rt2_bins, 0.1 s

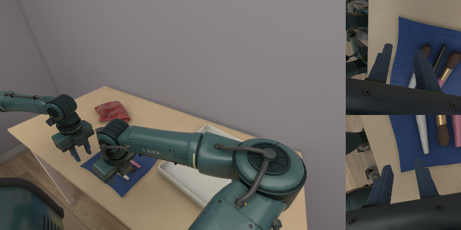R 319 37 92, 1 26 -97, 100 -3 0, 32. L 321 217 78, -1 0 -100, 100 -4 -1, 32. Base. Camera 149 -271 548, 70 42 -58, 52 -85 1

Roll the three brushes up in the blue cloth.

0 126 132 125 122 129 126 182 128 128 128 128 128 128 180 128 128 128
